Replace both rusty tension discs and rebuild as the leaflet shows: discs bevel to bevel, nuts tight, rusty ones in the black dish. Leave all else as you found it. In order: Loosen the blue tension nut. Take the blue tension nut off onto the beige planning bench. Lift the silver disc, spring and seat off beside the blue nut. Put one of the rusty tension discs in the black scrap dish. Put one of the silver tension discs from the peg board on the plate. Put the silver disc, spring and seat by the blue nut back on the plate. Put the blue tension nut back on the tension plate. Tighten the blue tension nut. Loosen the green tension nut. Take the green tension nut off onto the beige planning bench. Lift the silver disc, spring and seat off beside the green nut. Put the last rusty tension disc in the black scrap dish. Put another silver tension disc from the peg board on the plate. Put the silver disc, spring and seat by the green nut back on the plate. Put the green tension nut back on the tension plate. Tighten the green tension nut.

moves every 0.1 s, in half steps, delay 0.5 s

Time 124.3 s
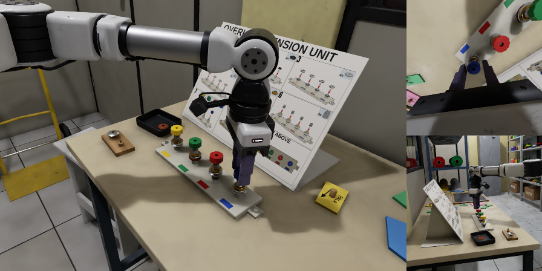C532 R523586353501600500464500593037e432526364

R500502500500376500500
R500500500500376500500
R500500500502380501500
R500500500502398501500
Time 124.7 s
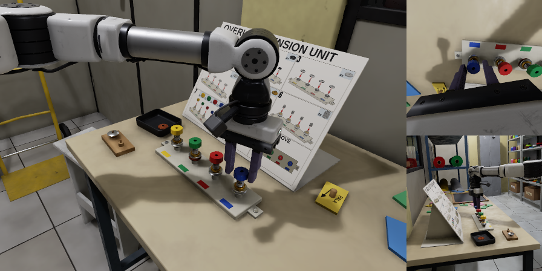C532 R523586353500600500406500533037e433527364

R500500500500422500484
R500500500500456500500
R500500500500482500500
hold
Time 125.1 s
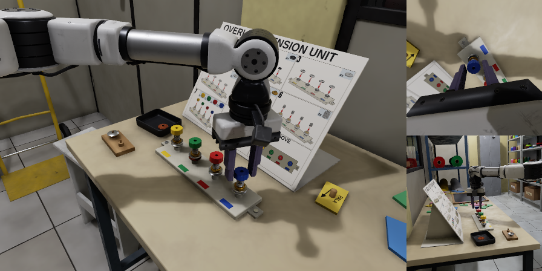C532 R523586353501600500414501450037e432528364

hold
hold
hold
R502500501500500500493
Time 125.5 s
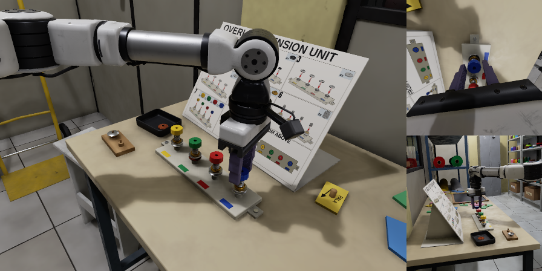C532 R523586353500600500445500416037e433528364

R502500501500500500504
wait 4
R502500501500528500500
R502500501500558500500
R500500500500590500500
R500500500498610499500
R500500500498620499500e500504500
R500500500500622500500
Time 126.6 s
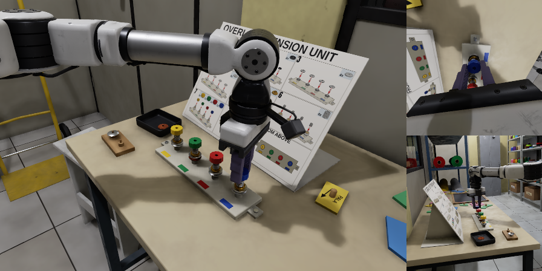C532 R523586353500600500445500416028e433528364

R500500500500624500500
R498500499500624500500
R498500499500624500500
R498500499500624500500
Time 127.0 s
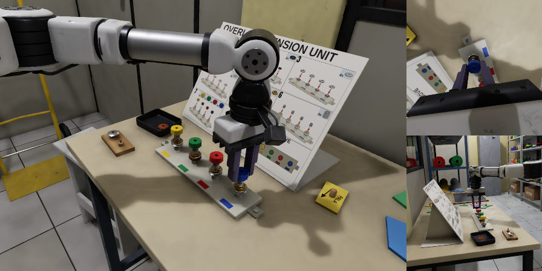C532 R523586353501600500406501467028e433528364

R497500500500624500500
R497500500500624500500
R497500500500624500500e497504500
R496500502499624502500
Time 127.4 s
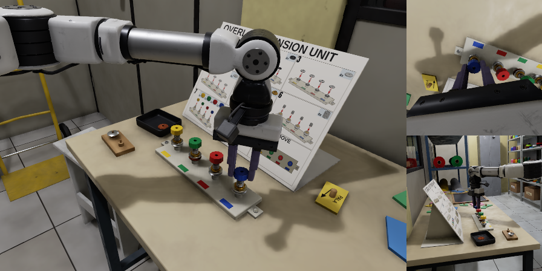C532 R523586353500600500413500550028e433526364

R496500502499624502500
R496500502500624500500
R496500502500624500500
R495500504500624500500
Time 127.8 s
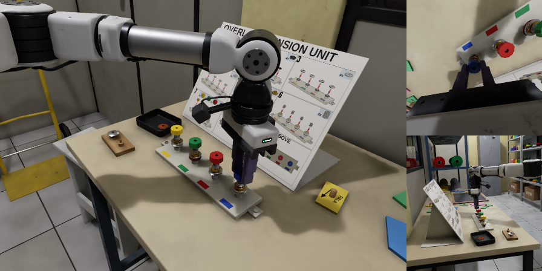C532 R524587353501600500482500598028e433526364

R496500505500624500500e499500502
R496500505500624500500
R498500506502624501500
R498500506502624501500
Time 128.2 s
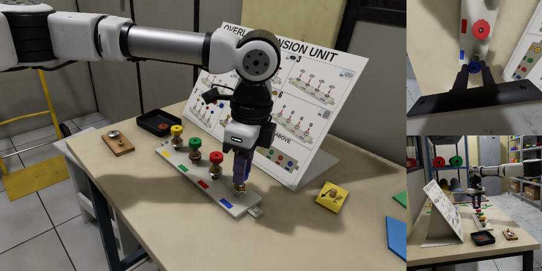C532 R523587352501600500563499577028e433525364

R498500506500624500500
R499500504501620498500
R499500504501602498500
R501500506501578498510
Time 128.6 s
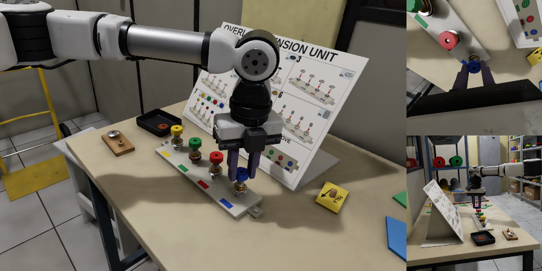C532 R523587352501600499600499502028e433525364

R501500506500544500500
hold
hold
hold
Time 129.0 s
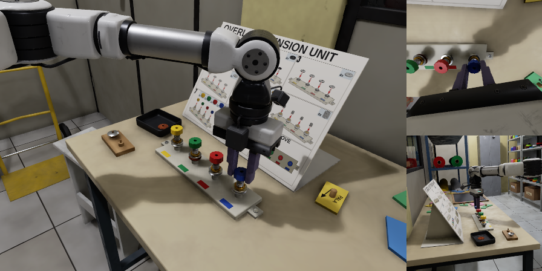C532 R523587352500600500568500426028e433524364

hold
R502500504501498498500
hold
hold
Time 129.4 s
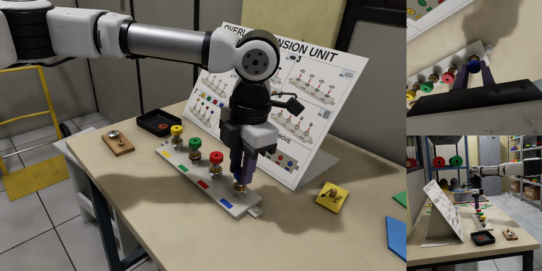C532 R523587353500600500545500411028e433524364

hold
hold
hold
R500500500500474500500
R500500500500444500500
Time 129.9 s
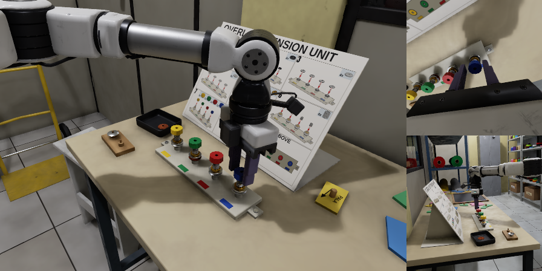C532 R523587353500600500545500411038e433524364

R500500500500412500500
R500500500500390500500
R500500500500378500500
R500500500500376500500
R498500499500376500500
R498498499500376500500e502502501
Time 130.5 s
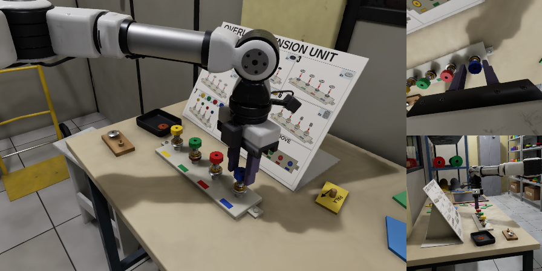C532 R523587353501600500566500425038e433524364

R500498500500376500500
R500500500500376500500
R500500500500376500500
R500500500500376500500
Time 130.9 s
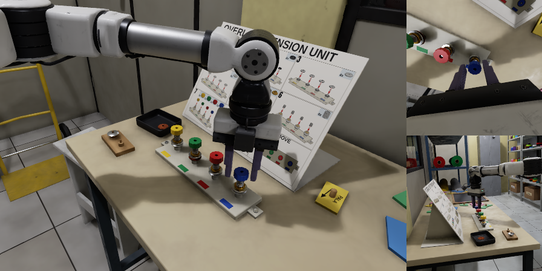C532 R523587353501600500600499499038e433523364

R500500500500376500500e502504501
R500500500500376500500
R500500500500376500500
R500498500500376500500
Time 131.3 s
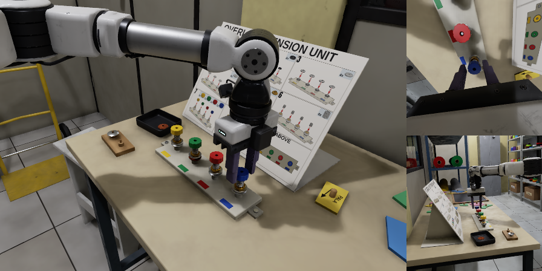C532 R523587353501600500565499576038e433523364

R500500500500376500500
R500500500500376500500
R500500500500376500500e502504501
R500498500500378500500
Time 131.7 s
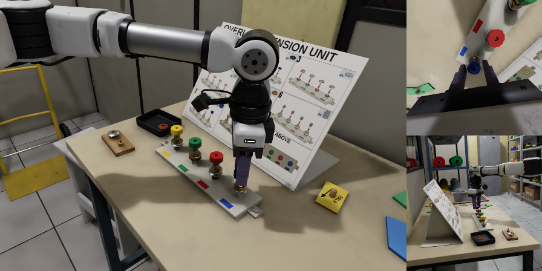C532 R523586353501600500485500599038e433524364

R500500500500378500500
R500500500500376500500
R500500500499376502500
R500500500499380502500e503502500
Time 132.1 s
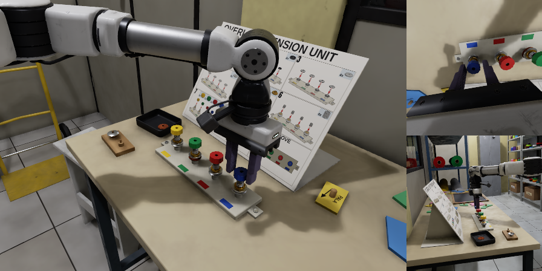C532 R523586353501600500415501552038e433523364

R500500500502398501500
R500500500502422501483
R500500500500456500500
R500500500500482500500
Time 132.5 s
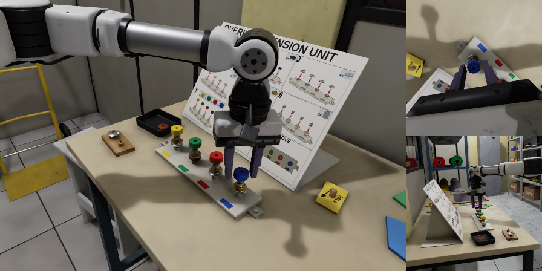C532 R523586353501600500405501469038e433523364

hold
hold
hold
hold
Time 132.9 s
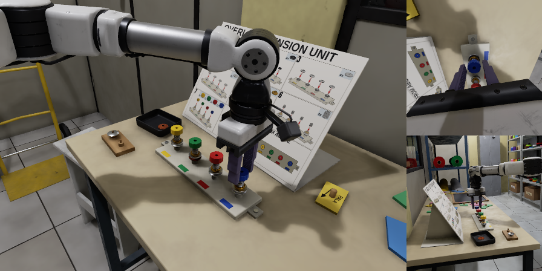C532 R523586353500600500443500418038e433523364

hold
R502500501500526500504
R502500501500556500500
R500500500500590500500
R500500500498610499500
R500500500498622499500
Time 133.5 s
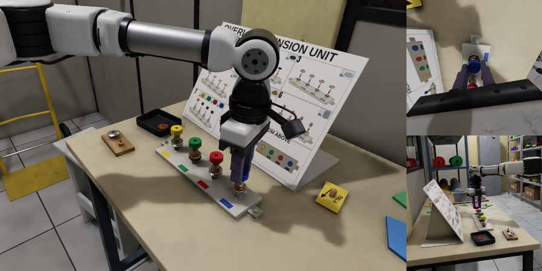C532 R523586353500600500446500416028e433523364

R500500500500624500500
R500500500500624500500
R498500499500624500500e499506502
R498500499500624500500
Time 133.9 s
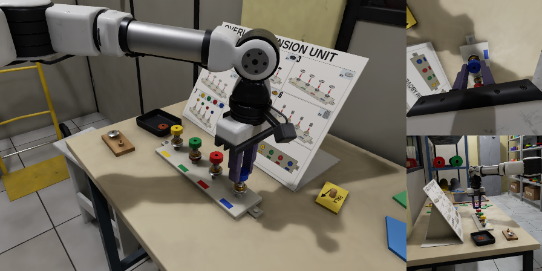C532 R523586353500600500415500448028e433523364

R497500500500624500500
R497500500500624500500
R497500500500624500500
R497500500499624502500
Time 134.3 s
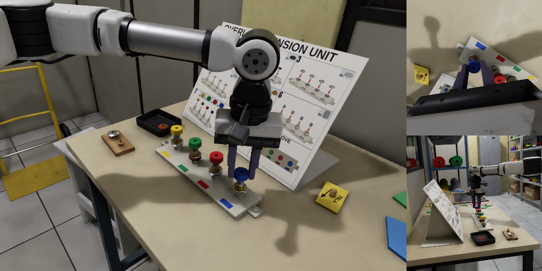C532 R523586353500600500405500530028e433523364

R496500502499624502500
R496500502500624500500
R496500502500624500500
R496500502500624500500
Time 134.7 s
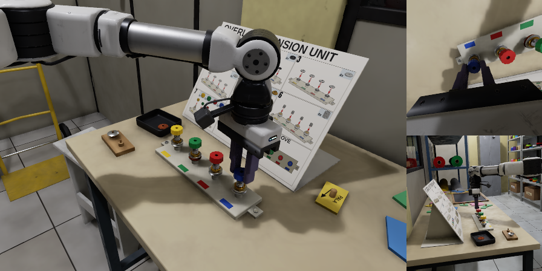C532 R523586353501600500461500592028e433523364

R496500505499624502500
R496500505500624500500e499506502
R496500505500624500500
R496500505502622501500
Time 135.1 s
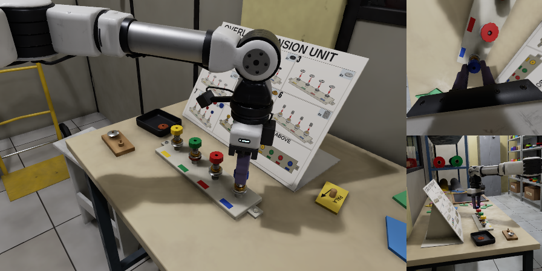C532 R523586353501600500545499589028e433523364

R499500504502622501500
R499500504500624500500
R499500504501620498500
R499500504501602498500
